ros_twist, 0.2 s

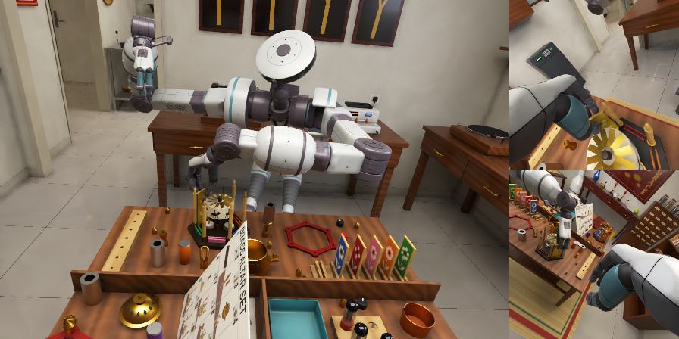R 422 -477 1154, 0 0 -100, 94 34 0, 24, tips 21 35 153, 30 80 155, 6 81 154. L 619 -178 899, -3 0 -100, 37 93 -1, 19, tips 20 -39 153, 30 -78 154, 6 -78 154. Base. Camera 1547 155 1475, -88 -15 -44, -21 97 8

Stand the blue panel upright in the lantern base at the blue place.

right_twist: {linear: {x: 0.000, y: 0.000, z: 0.000}, angular: {x: 0.00, y: 0.00, z: 0.00}}
right_gripper: {position: 0.024}
right_thumb: {thumb_x: 0.000, thumb_y: 0.000, thumb_z: 0.000}
right_index: {index_x: 0.000, index_y: 0.000, index_z: 0.000}
right_middle: {middle_x: 0.000, middle_y: 0.000, middle_z: 0.000}
left_twist: {linear: {x: 0.000, y: 0.000, z: 0.000}, angular: {x: 0.00, y: 0.00, z: 0.00}}
left_gripper: {position: 0.019}
left_thumb: {thumb_x: 0.000, thumb_y: 0.000, thumb_z: 0.000}
left_index: {index_x: 0.000, index_y: 0.000, index_z: 0.000}
left_middle: {middle_x: 0.000, middle_y: 0.000, middle_z: 0.000}
cmd_vel: {linear: {x: 0.000, y: 0.000}, angular: {z: 0.00}}
